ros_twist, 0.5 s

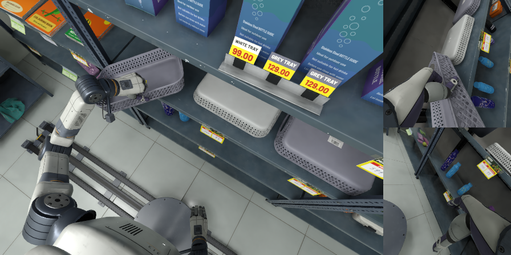R 195 -129 682, 11 1 -99, 84 54 9, 96, tips 15 -12 123, 21 106 124, 4 106 125, -13 107 122, -28 104 102. L 545 301 1031, 35 13 -93, -68 71 -16, 0, tips 54 -62 109, 19 -36 117, 5 -42 121, -12 -47 119, -27 -52 109. Base. Camera 276 -84 1767, 29 17 -94, 47 -88 -2

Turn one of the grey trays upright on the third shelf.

right_twist: {linear: {x: 0.000, y: 0.000, z: 0.000}, angular: {x: 0.00, y: 0.00, z: 0.00}}
right_gripper: {position: 0.096}
right_thumb: {thumb_x: 0.000, thumb_y: 0.000, thumb_z: 0.000}
right_index: {index_x: 0.000, index_y: 0.000, index_z: 0.000}
right_middle: {middle_x: 0.000, middle_y: 0.000, middle_z: 0.000}
right_ring: {ring_x: 0.000, ring_y: 0.000, ring_z: 0.000}
right_little: {little_x: 0.000, little_y: 0.000, little_z: 0.000}
left_twist: {linear: {x: -0.004, y: -0.006, z: -0.001}, angular: {x: 0.00, y: 0.00, z: 0.01}}
left_gripper: {position: 0.000}
left_thumb: {thumb_x: 0.000, thumb_y: 0.000, thumb_z: 0.000}
left_index: {index_x: 0.000, index_y: 0.000, index_z: 0.000}
left_middle: {middle_x: 0.000, middle_y: 0.000, middle_z: 0.000}
left_ring: {ring_x: 0.000, ring_y: 0.000, ring_z: 0.000}
left_little: {little_x: 0.000, little_y: 0.000, little_z: 0.000}
cmd_vel: {linear: {x: 0.000, y: -0.001}, angular: {z: -0.001}}
